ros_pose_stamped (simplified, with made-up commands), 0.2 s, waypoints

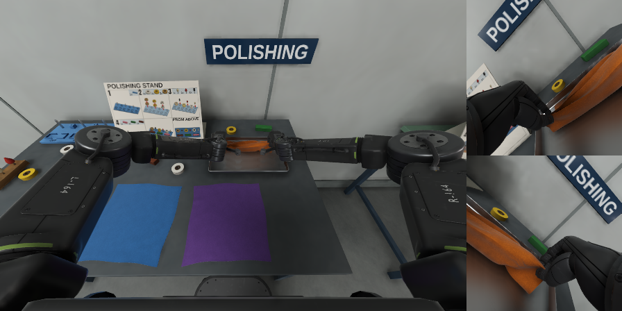R 664 -175 55, 38 0 -92, 92 0 38, 2, tips 13 33 103, 18 46 105, 4 50 105, -10 42 102, -24 44 91. L 663 47 56, 38 1 -92, -92 0 -38, 0, tips 12 -30 105, 14 -41 105, 6 -38 53, -8 -36 47, -18 -35 43. Base. Head 0 48. Camera 134 -1 565, 67 0 -75, 0 -100 0
right_pose: {position: {x: 0.6638, y: -0.1749, z: 0.0553}, orientation: {x: 0.692, y: 0.694, z: 0.139, w: 0.138}}
right_gripper: {position: 0.0024}
right_thumb: {thumb_x: 0.0134, thumb_y: 0.0332, thumb_z: 0.1031}
right_index: {index_x: 0.0181, index_y: 0.0462, index_z: 0.1054}
right_middle: {middle_x: 0.0038, middle_y: 0.0503, middle_z: 0.1052}
right_ring: {ring_x: -0.0104, ring_y: 0.0421, ring_z: 0.1021}
right_little: {little_x: -0.0235, little_y: 0.0444, little_z: 0.0915}
left_pose: {position: {x: 0.6627, y: 0.0466, z: 0.0557}, orientation: {x: -0.695, y: 0.692, z: -0.137, w: 0.140}}
left_gripper: {position: 0.0000}
left_thumb: {thumb_x: 0.0124, thumb_y: -0.0298, thumb_z: 0.1049}
left_index: {index_x: 0.0143, index_y: -0.0415, index_z: 0.1050}
left_middle: {middle_x: 0.0058, middle_y: -0.0377, middle_z: 0.0531}
left_ring: {ring_x: -0.0082, ring_y: -0.0360, ring_z: 0.0473}
left_little: {little_x: -0.0184, little_y: -0.0354, little_z: 0.0429}
base: {forward: 0.0000, left: 0.0000, turn_left: 0.000}
head: {pan: -0.001, tilt: 0.838}

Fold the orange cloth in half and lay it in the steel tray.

right_pose: {position: {x: 0.6485, y: -0.1753, z: 0.0437}, orientation: {x: 0.689, y: 0.691, z: 0.157, w: 0.155}}
right_gripper: {position: 0.0000}
right_thumb: {thumb_x: 0.0144, thumb_y: 0.0433, thumb_z: 0.0991}
right_index: {index_x: 0.0168, index_y: 0.0386, index_z: 0.1023}
right_middle: {middle_x: 0.0031, middle_y: 0.0466, middle_z: 0.1040}
right_ring: {ring_x: -0.0105, ring_y: 0.0424, ring_z: 0.1022}
right_little: {little_x: -0.0234, little_y: 0.0452, little_z: 0.0915}
left_pose: {position: {x: 0.6474, y: 0.0462, z: 0.0442}, orientation: {x: -0.691, y: 0.688, z: -0.155, w: 0.158}}
left_thumb: {thumb_x: 0.0145, thumb_y: -0.0477, thumb_z: 0.0986}
left_index: {index_x: 0.0173, index_y: -0.0246, index_z: 0.0977}
left_ring: {ring_x: -0.0083, ring_y: -0.0354, ring_z: 0.0479}
left_little: {little_x: -0.0181, little_y: -0.0355, little_z: 0.0430}
base: {forward: 0.0000, left: -0.0001, turn_left: 0.000}
